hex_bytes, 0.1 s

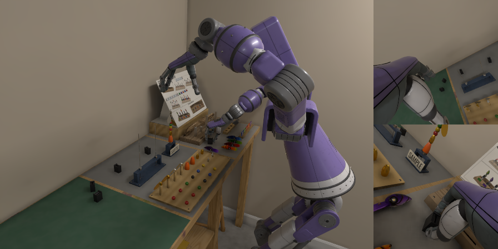R 156 682 1431, -17 99 1, -98 -17 4, 15, tips 15 25 125, 15 67 126, 6 44 74, -10 40 66. L -14 248 913, 0 100 0, 94 0 -33, 96, tips 15 12 123, 21 -106 124, 4 -106 125, -13 -107 122. Base. Camera 711, 1 38 92, 100 -3 0

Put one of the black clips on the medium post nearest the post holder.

8018017F9800800800FF98008197F48057E37F48008007EC8008007EC800800800800800800000800800800800800800800800800800800800800800800
